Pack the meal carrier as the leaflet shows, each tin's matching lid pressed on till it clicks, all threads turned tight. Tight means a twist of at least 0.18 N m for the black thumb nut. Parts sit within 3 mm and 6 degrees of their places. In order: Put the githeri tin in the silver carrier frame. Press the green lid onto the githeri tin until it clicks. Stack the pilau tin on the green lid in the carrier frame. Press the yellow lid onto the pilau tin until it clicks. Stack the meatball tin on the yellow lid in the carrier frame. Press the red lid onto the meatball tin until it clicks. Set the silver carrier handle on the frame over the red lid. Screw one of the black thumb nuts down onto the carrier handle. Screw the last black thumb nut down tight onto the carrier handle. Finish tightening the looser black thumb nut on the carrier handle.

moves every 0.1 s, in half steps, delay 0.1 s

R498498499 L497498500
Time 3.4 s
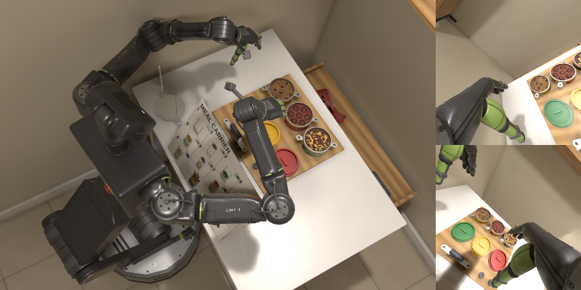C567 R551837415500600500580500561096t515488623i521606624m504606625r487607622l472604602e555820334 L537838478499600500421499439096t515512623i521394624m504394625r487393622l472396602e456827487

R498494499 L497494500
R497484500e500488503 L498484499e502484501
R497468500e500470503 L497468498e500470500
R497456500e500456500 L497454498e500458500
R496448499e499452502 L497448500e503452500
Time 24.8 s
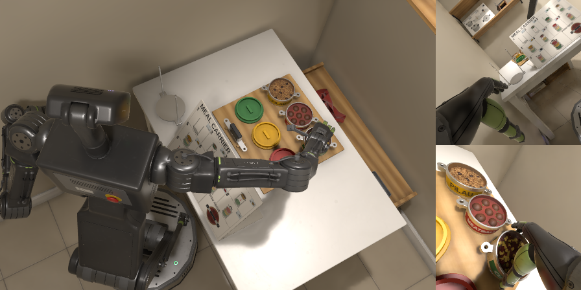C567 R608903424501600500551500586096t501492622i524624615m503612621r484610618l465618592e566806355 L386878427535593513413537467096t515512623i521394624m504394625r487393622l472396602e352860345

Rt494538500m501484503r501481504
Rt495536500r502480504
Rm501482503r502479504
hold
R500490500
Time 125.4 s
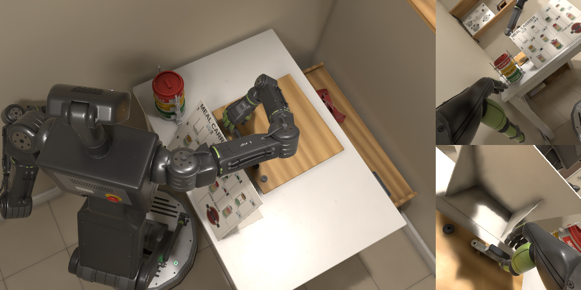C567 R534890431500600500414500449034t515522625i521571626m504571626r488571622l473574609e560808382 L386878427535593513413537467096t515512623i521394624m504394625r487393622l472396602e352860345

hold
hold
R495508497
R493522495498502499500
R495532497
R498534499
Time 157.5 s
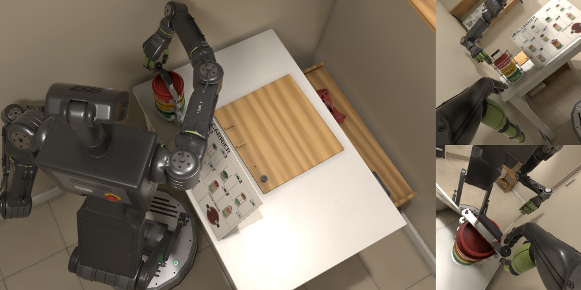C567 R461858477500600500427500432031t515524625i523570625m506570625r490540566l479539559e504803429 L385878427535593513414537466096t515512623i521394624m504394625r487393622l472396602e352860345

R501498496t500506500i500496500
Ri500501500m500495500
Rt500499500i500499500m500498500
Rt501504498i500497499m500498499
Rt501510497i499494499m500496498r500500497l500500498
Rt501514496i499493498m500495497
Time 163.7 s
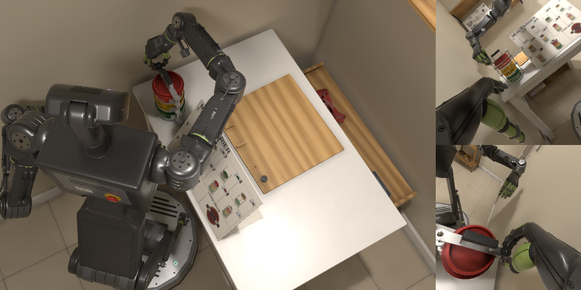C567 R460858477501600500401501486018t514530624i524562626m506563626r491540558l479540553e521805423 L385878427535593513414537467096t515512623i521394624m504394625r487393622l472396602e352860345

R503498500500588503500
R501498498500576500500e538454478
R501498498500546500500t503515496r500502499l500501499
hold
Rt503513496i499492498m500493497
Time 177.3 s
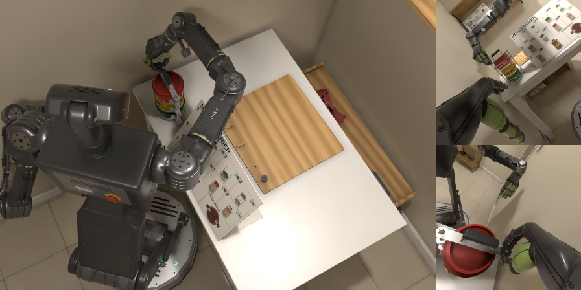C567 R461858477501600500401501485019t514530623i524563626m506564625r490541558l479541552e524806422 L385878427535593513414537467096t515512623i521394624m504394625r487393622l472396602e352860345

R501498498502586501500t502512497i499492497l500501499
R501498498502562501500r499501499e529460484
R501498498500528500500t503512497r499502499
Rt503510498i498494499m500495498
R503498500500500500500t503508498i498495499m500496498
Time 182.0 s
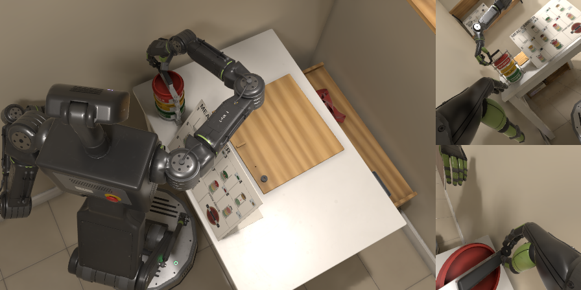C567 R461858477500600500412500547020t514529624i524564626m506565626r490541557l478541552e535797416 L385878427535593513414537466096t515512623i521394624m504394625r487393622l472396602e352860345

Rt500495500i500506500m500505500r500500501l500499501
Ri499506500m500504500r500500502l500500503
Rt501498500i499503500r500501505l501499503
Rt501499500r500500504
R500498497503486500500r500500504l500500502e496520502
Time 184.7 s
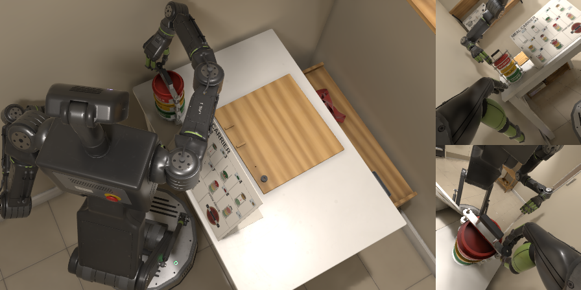C567 R461858477500600500427500432018t515530624i524562625m507565625r491540563l479539557e505804429 L385878427535593513414537466096t515512623i521394624m504394625r487393622l472396602e352860345

Rl500500498
R501498498500532500500r500500497l500500498
R503498500500578500500
R504498498500604500500r500501497l500501498e618504454
R504496498500612500500
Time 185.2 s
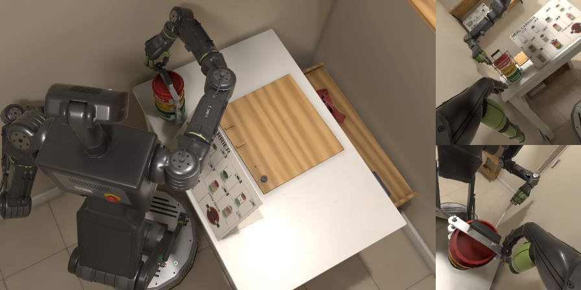C567 R461859477501600500407501462018t515530624i524562625m507565625r490540559l479540554e514805426 L385878427535593513414537467096t515512623i521394624m504394625r487393622l472396602e352860345

R503496500500604503500e590478453
R503498500502592501500t502511497r500501498l500501498
R503498500500580500500e543452474
R501498498500550503500
Rr500502499
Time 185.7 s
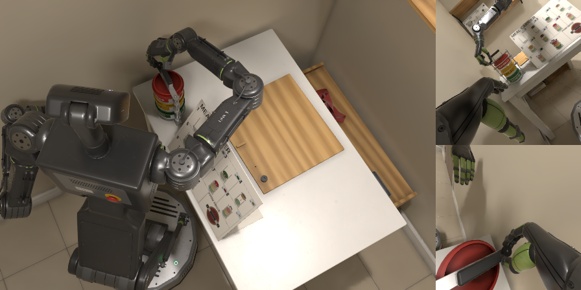C567 R461858477501600500410501544018t515530624i524562625m507565625r490542556l478541551e535798416 L385878427535593513414537467096t515512623i521394624m504394625r487393622l472396602e352861345

R503498500500504500500t501509497i499494498m499493497
Rt501508498i499495499
Rt501509497i499494498
Rt501508498i499496499m500495498
Rt500503499i500498499m500498499
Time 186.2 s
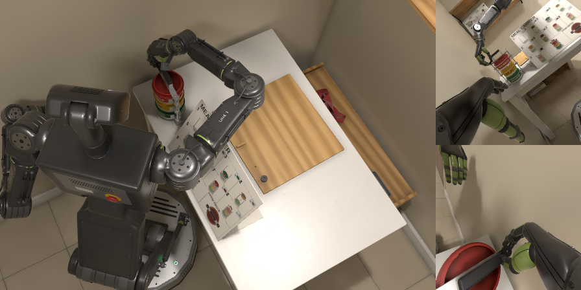C567 R461859477500600500412500547020t516529624i524563625m506565625r490543556l478541551e535797416 L385878427535593513414537467096t515512623i521394624m504394625r487393622l472396602e352861345

Rt500499500i500501500m500501500
Rt500497500i500503500m500503500
Rt500495500i500505500m500505500
hold
Rt500498500m500502500
Ri500503500r500499502l500499501
R500496497500494500500t500499500i499502500r500496504l501497503
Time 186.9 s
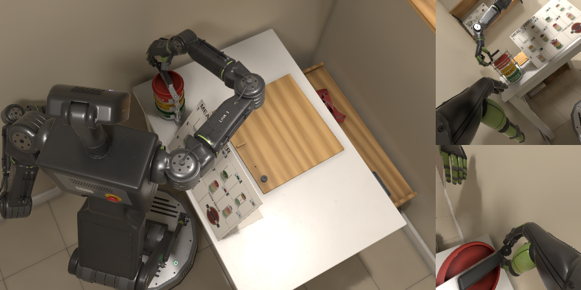C567 R461859478500600500412500547029t515525624i524568625m506570625r490543556l478541551e536797416 L385878427535593513413537467096t515512623i521394624m504394625r487393622l472396602e352861345

R501496498500464500500r500499505l501498505e489532505
R501498498502432501500t500499501r500499503e470564515
R502500497502412501500r500500506
R501502496500400500500l500501503
R498496499501392498500r500499505
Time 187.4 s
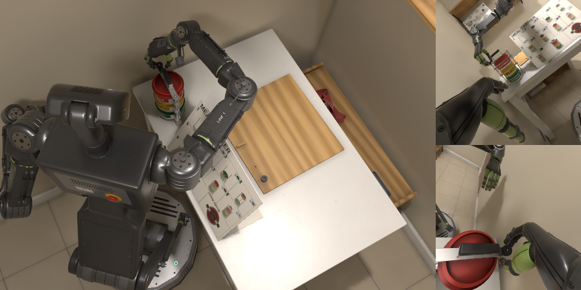C567 R462859477500600500400500497031t515524625i524570625m506570625r490540563l479539556e529806419 L386878427535593513414537466096t515512623i521394624m504394625r487393622l472396602e352860345

R497498498501388498500l500500503e375488551
R498496499502410501500
R500494497500454500500
hold
R505498496501498498500
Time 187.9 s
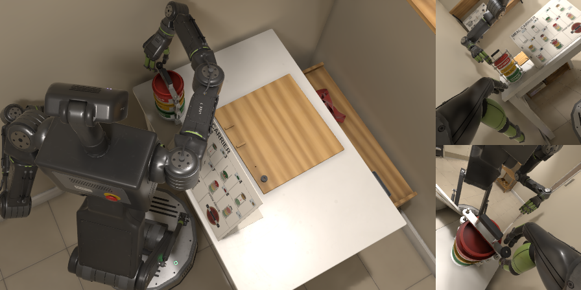C567 R461858477499600500426499432031t515524625i524570625m506570625r490540566l478539559e505805429 L385878428535593513414537466096t515512623i521394624m504394625r487393622l472396602e352860345

R504498498
hold
hold
R498498499t500506500i500495500m500495500
hold
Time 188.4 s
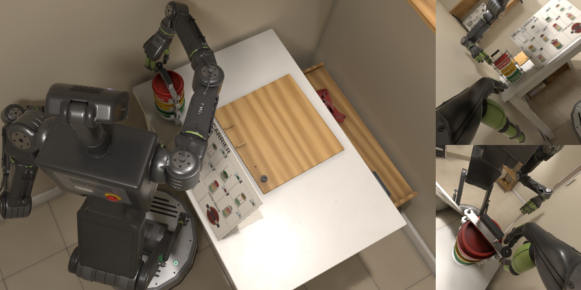C567 R461858477500600500427500432031t515524625i523570625m506570625r490540566l478539559e504805429 L385878427535593513414537466096t515512623i521394624m504394625r487393622l472396602e352860345

Rt500506500i500495500m500495500
Rt500500499i500495500m500495500
Rt500504499i500499500m500499500
R500498497500508500500t501509498i500497499m500497499r500501498l500500498
R501498498501546498500t501514496i499496498m500496497r500500497l501500497e560500484
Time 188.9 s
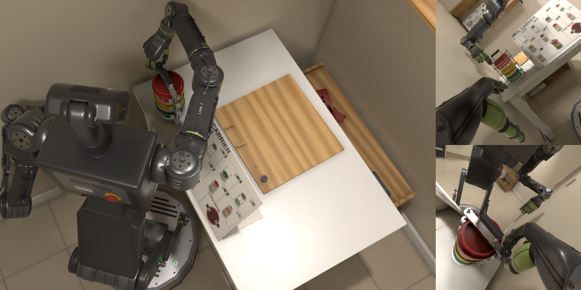C567 R461858478500600500426500432021t515528624i524563626m506564626r490540566l478539559e504805429 L385878427535593513414537467096t515512623i521394624m504394625r487393622l472396602e352860345

R502498497500588500500
R503496495499606502500t501512497i499495499m500495498r500500497l501501497
R502496497499608502500t501512497r500500497e603494448
R500496497500600503500t502513497i499493498m499492498l500500498
R500496497502590501500i499492498r500500497l500500498e556464469
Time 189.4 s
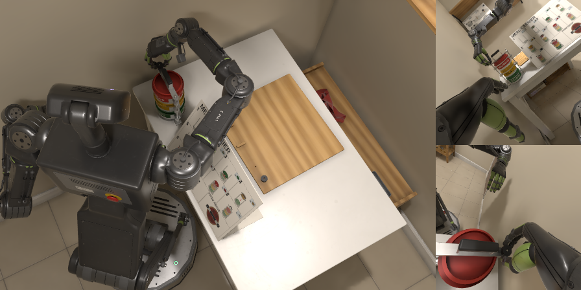C567 R461859478501600500400501507019t514531624i524564625m507565625r491540562l479540555e527805420 L386878427535593513414537466096t515512623i521394624m504394625r487393622l472396602e352860345

R501498498500572500500l500500498
R501498498500538503500t503513496i499493498r500500497l500501498
R501498498502512501500
Rt502510498i499495499m500495498r499501498l500501498
Rt502509498
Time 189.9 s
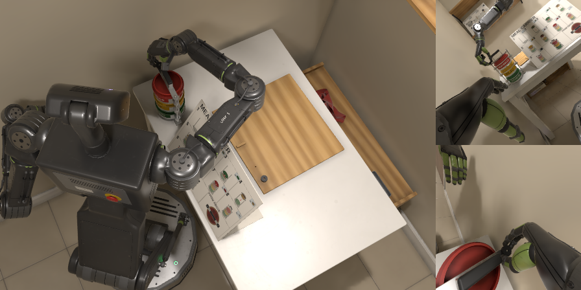C567 R461859478500600500412500547018t515531624i524563625m506564625r491540558l479541552e536800415 L385878428535593513414537466096t515512623i521394624m504394625r487393622l472396602e352860345

Rl500501499
R501498498i499495498r500501499
R502498497
Re499494502
Rt501509497r500502499
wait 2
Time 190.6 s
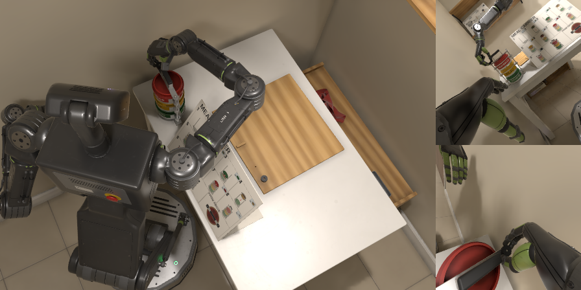C567 R461859478500600500412500547019t515530624i524564625m506564625r490543556l478542551e536799415 L385878428535593513414537466096t515512623i521394624m504394625r487393622l472396602e352860345

Rt501508498m500496498
Rt500503499i500498499m500498499
Rt500499500i500501500m500501500
Rt500497500i500503500m500503500
Rt500495500i500505500m500505500
hold
Rr500499501l500499501
Rt500498500r500498503l500500503
R500498497500498500500r500498507l500499503
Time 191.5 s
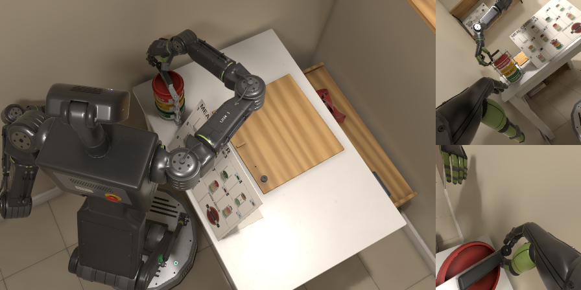C567 R461859477500600501412500547029t515525624i524569625m506570625r490543556l478542551e536799415 L385878427535593513414537466096t515512623i521394624m504394625r487393622l472396602e352860345

R501498498500472500500r500500505l501498506
R502496497500438500500r500499503
R501498496500416500500r500500502l500500503
R500498497500402500500r500500502l500500502
R498498499502394501500r500500502
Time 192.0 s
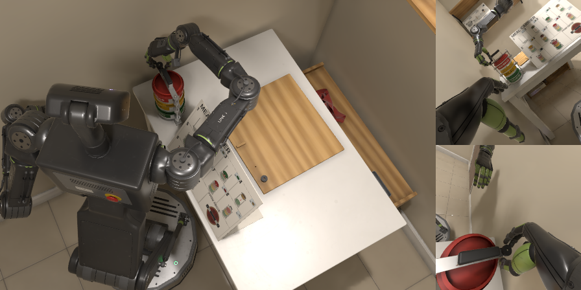C567 R462858477501600500401501510031t515524624i524569625m506570625r490541562l479539558e530804419 L385878427535593513413537466096t515512623i521394624m504394625r487393622l472396602e352860345

R498498499502388501500r500500502
R498498496500402500500l500500501
R498496496501444498500r500500502
R502496497501482498500r500499501
R507498497
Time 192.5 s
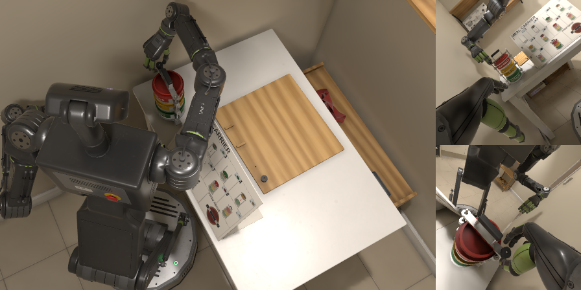C567 R460858477499600500426499433031t515524624i524569625m506570625r490541565l478539559e506805429 L385878428535593513414537466096t515512623i521394624m504394625r487393622l472396602e352860345

hold
hold
hold
R500498500
hold
